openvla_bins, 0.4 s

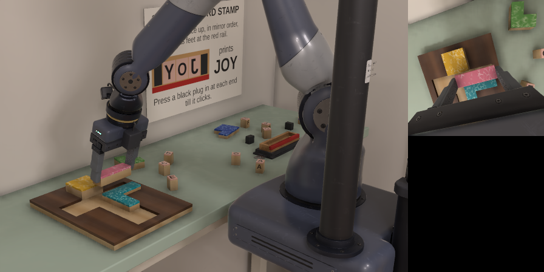R -189 69 1123, -23 84 49, 64 -25 73, 82. Camera 496, 1 -95 -32

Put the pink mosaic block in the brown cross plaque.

128 135 130 128 128 128 176
